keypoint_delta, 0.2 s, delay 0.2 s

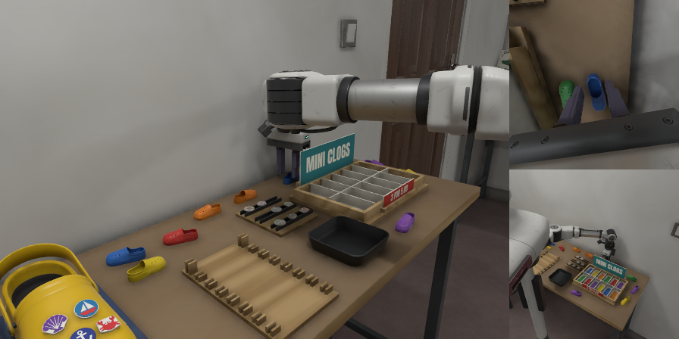R 82 350 963, -1 100 0, -79 -1 62, 34. Base. Camera 385, -1 33 94, 100 3 0

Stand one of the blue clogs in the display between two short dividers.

R500509500473499521526500480 B500500500
